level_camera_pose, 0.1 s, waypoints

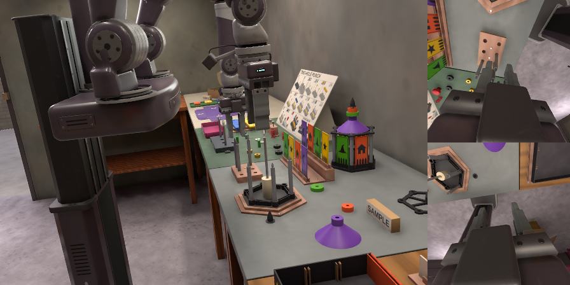R 74 178 760, 0 100 0, 15 0 -99, 52. L 42 312 1185, 0 100 0, -99 0 -17, 28. Base. Camera 475, -3 27 96, 99 11 0
R518545440500600500515500401052 L510578546500600500401500483028 B500500500

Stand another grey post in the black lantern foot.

R519545440500600500515500401052 L510590553500600500401500487028
